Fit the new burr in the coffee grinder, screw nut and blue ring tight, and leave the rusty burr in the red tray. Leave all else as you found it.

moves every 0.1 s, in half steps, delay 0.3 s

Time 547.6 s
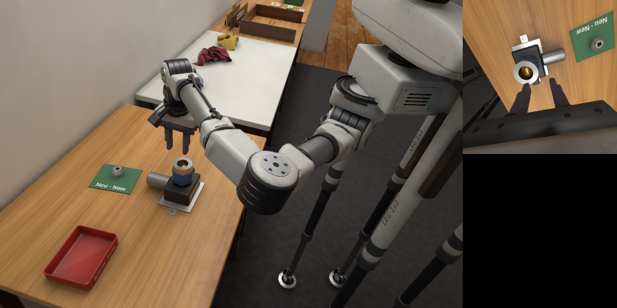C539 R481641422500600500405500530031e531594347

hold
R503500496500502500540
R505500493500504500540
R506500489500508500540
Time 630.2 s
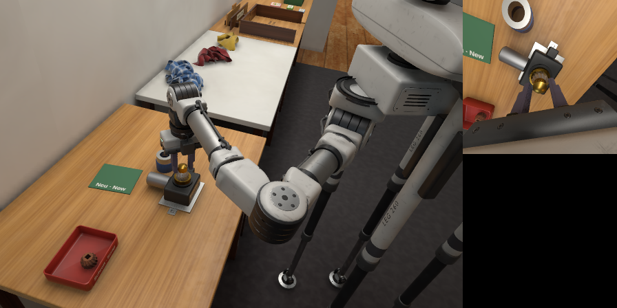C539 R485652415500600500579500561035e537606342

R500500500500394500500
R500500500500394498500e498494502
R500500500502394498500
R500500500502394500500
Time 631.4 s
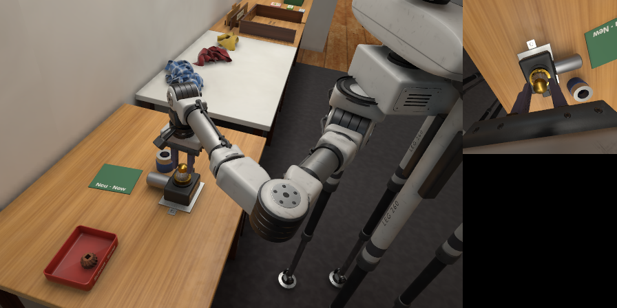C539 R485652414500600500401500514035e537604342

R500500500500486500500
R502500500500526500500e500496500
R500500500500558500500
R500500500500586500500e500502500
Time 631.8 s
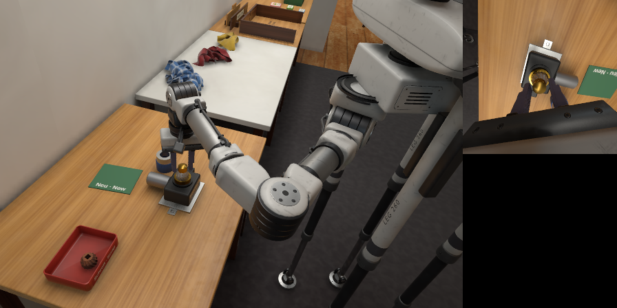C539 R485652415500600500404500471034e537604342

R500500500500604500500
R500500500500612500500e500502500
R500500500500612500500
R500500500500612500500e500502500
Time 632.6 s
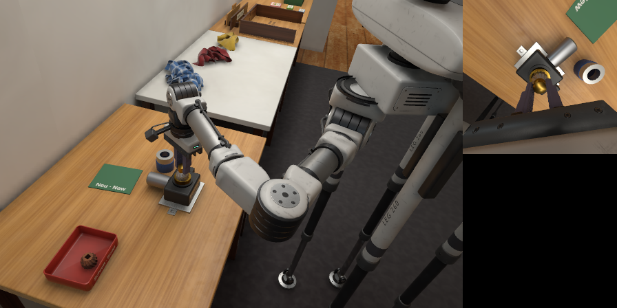C539 R485652415500600500446500584024e537605342

R500500500500612500500
R500500500500612500500e500500500
R500500500500612500500
R500500498500612500500e502504498
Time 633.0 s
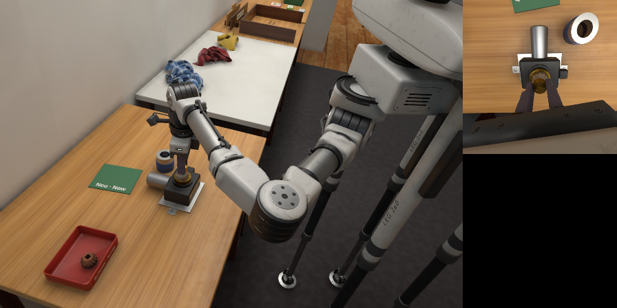C539 R485652415500600500525500597024e537605342

R500500498500612500500
R500500498500612500500e500500500
R500500500500612500500
R500500500500612502500e502498498
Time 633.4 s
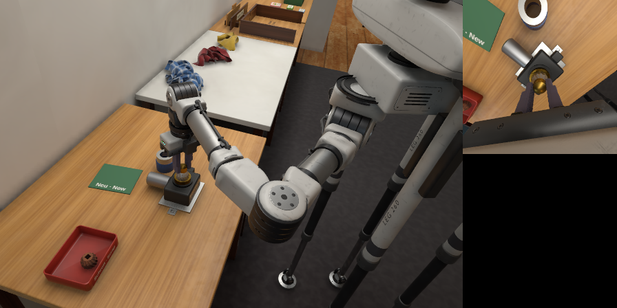C539 R485652415500600500583500556024e537606342

R500500498500612502500
R500500498500612500500
R500500498500612500500e500502500
R500500500500614500500
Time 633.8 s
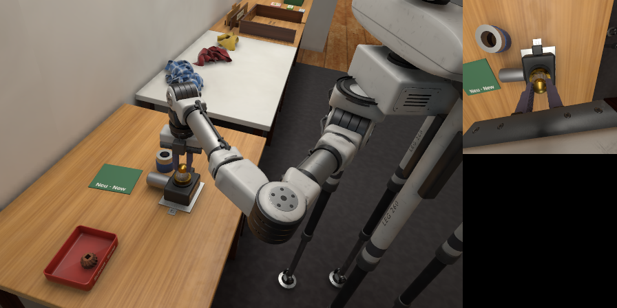C539 R485652415500600500595499467024e537606342

R500500500500612500500e503500496
R500500500500612500500
R500500498500612500500e502502498
R498500500500612500500
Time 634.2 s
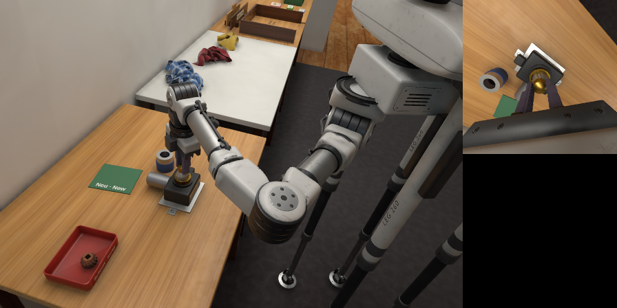C539 R485653415501600500540499408024e537607342

R500500500500610500510e500500500
R500500500500594500500
R500500500500574500500
R500500500500542500500
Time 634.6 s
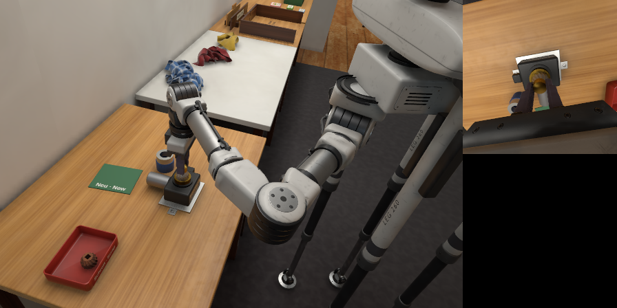C539 R485653415501600500470500405024e537607342

hold
R498500500500502500500
hold
R500500500
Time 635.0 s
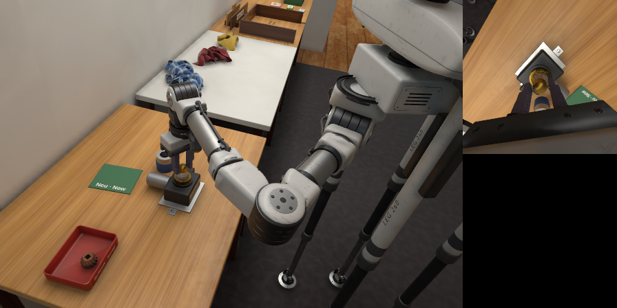C539 R485653415500600500425500434034e537608342

hold
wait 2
R500500500502484500500e502496498
R500500500502464500500
R500500500500434500500
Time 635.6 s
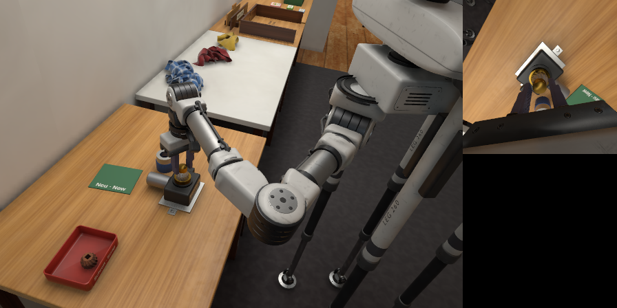C539 R485653415500600500424500435034e537608342

R500500500500410500500e500496500
R500500500500398500500
R500500498500394500500
R500500500500394500500e503498496
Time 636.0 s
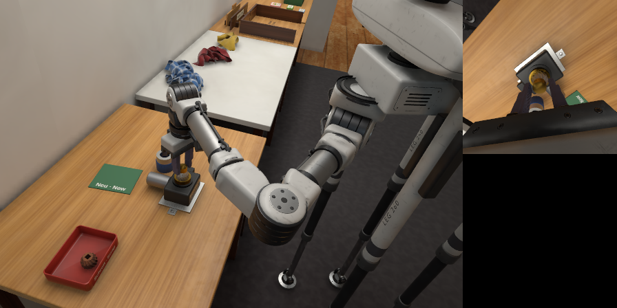C539 R485653415500600500444500417034e537608342

R500500500500394500500
R500500500500394500500
R500500500502394500500e502498498
R500500500502394500500
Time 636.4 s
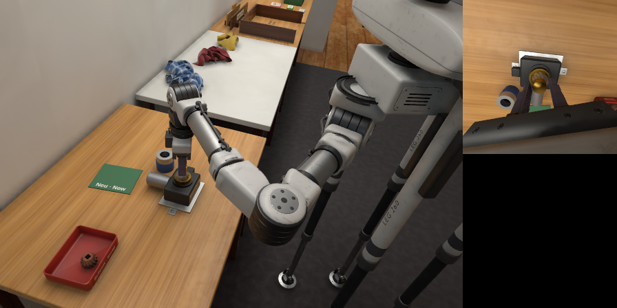C539 R485653414500600500527500404034e537607342

R500500500500392498500e498496502
R500500500500394498500
R500500500500394500500e500498500
R500500500502394500500
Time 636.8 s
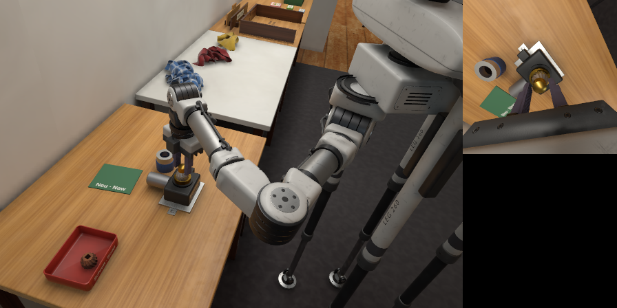C539 R485652414499600500582501442034e538607342

R500500500502394500500e502496498
R500500500500394498500
R500500500500394498500e498496502
R500500500500394500500
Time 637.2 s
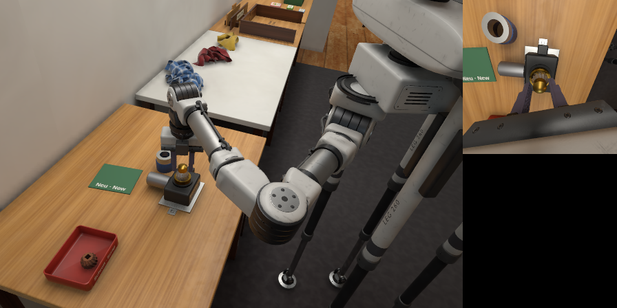C539 R485653415500600500599500517034e537607342

R500500500500394500500e503494496
R500500500502394500500
R500500500502394498500
R500500500500394498500e498496502
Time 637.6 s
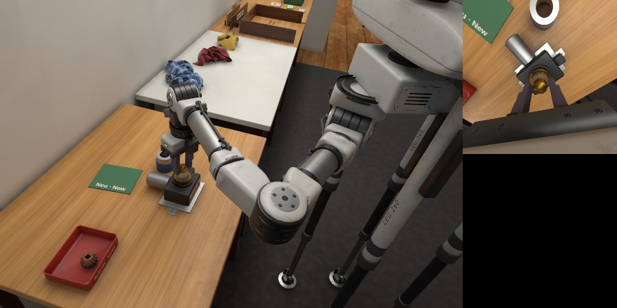C539 R485653414500600500550500587034e537606342

R500500500500394498500
R500500500500394500500e500494500
R500500500500394500500
R500500500500394500500e500496500
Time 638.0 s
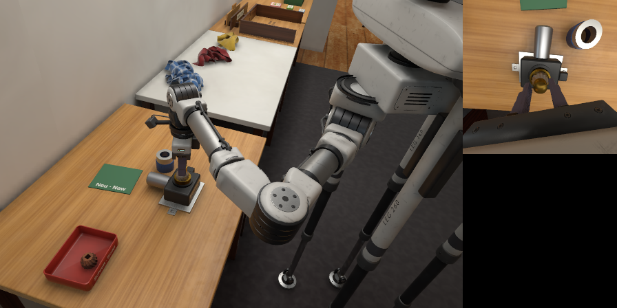C539 R485653414500600500484500599034e537606342

R500500500502394500500
R500500500502394500500e502494498
R500500500500396498500
R500500500500408498500
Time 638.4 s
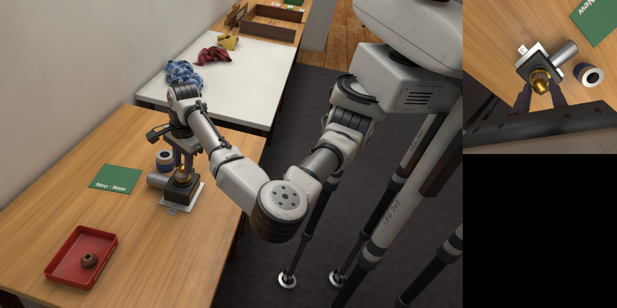C539 R485653414500600500419500559034e537605342

R500500500500428500466e503496496
R500500500500456500500
R500498500500486500500
R500498500500526500500
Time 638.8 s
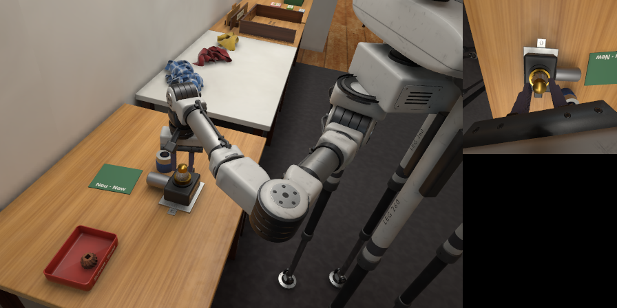C539 R485653415500600500402500483034e537604342

R500500500500558502500
R500500500500586502500e502502498
R500500500500604502500
R500500500500612502500
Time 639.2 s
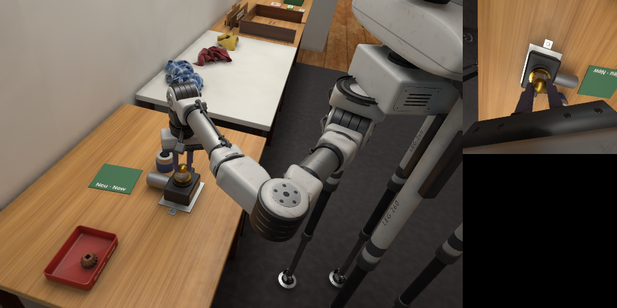C539 R485652415500600500401500484024e537605342

R500500500500612502500e500502500
R500500500500612502500
R500500500500612502500e500500500
R500500500500612502500
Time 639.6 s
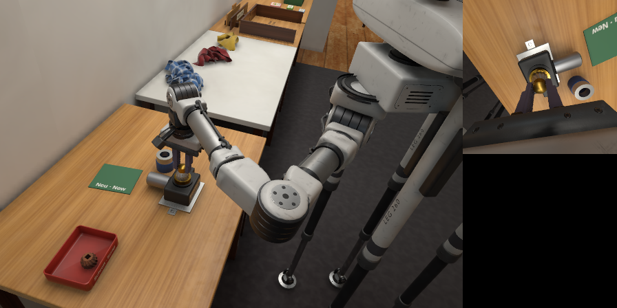C539 R485653415500600500417500556024e537605342

R500500500500612502500e502502498
R500500500500612502500
R500500500500612502500
R500500500500612502500e500500500
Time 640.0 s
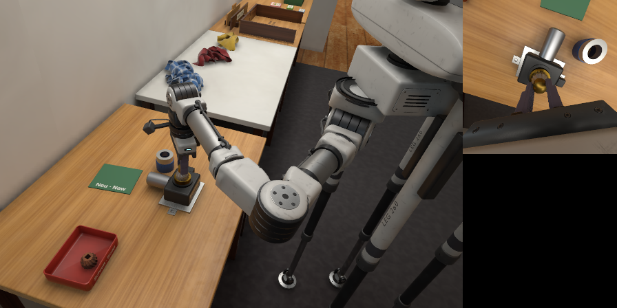C539 R485653415500600500474500597024e537606342

R500500498500612500500
R500500498500612502500e500500502
R500500498498612502500
R500500498498612502500e500498500
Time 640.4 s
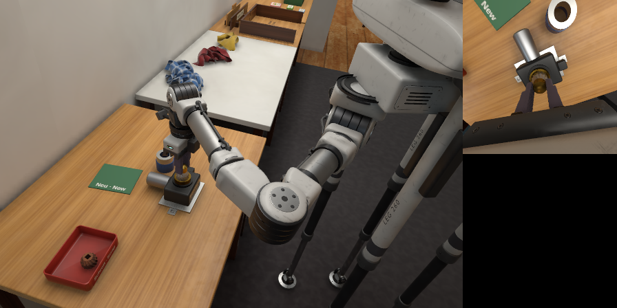C539 R485653415500600500553500585024e537606342

R500500498498612502500
R500500498500612502500e502498498
R500500498500612502500
R500500498500612502500
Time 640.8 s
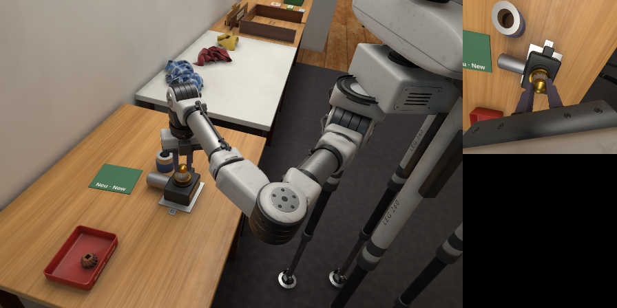C539 R485653415500600501598500518024e537607342

R500500500500612502500e500502500
R500500500499612504500
R500500498499612504500e505498497
R500500498500614502500
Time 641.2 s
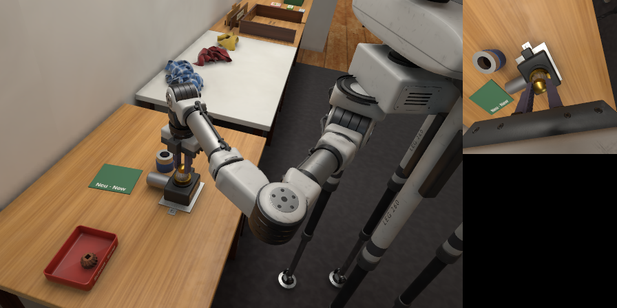C539 R485653415501600501580500440024e537607342

R500500498500612500500
R500500500500612500500e500500500
R500500500500610500510
R500500500500594502500
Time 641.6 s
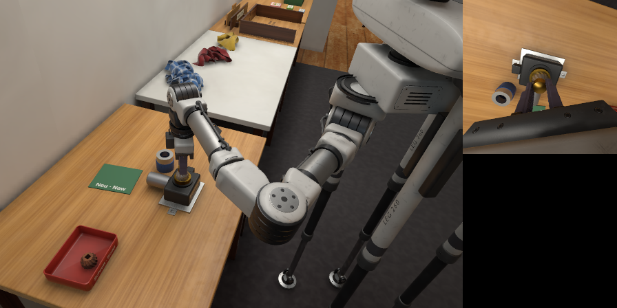C539 R485653415500600500510500401024e537607342

R500500500500572502500e500496500
R500500500500542500500
hold
hold
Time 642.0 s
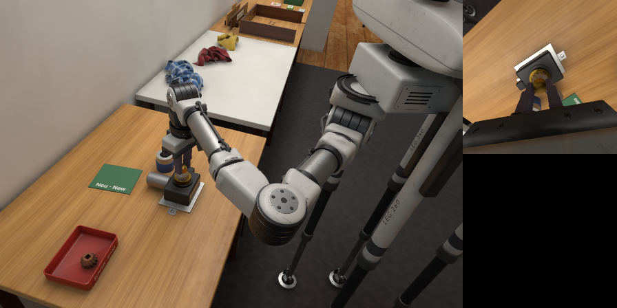C539 R485653415500600500438500421024e537608342

hold
hold
hold
R500500500500486500500
R498500498500464500500
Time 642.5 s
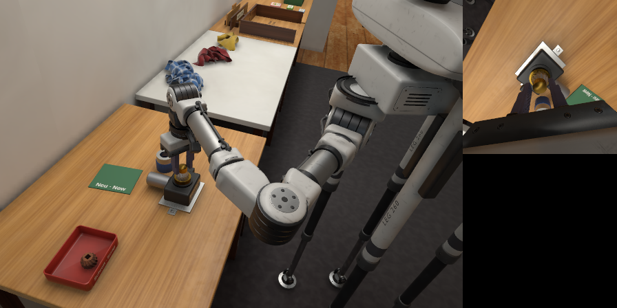C539 R485653415500600500425500434034e537607342

R498500498500434500500
R500500500500408500500e500500500
R500500500500394500500
R500500500500390500500e500498500
